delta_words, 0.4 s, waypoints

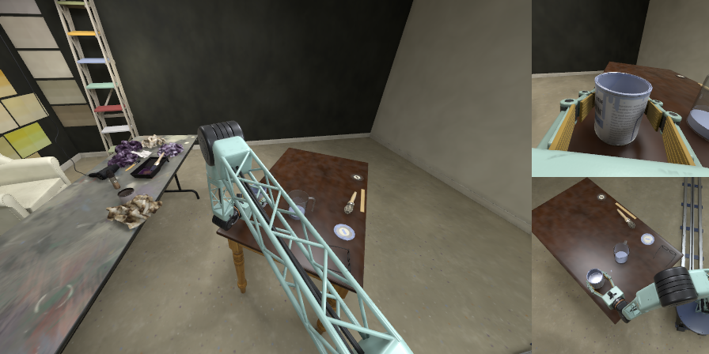R -51 771 936, 46 24 86, 88 0 -47, 104. Camera 1604, 0 56 83, 100 0 0

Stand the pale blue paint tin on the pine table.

R right 0 cw 1 open 36
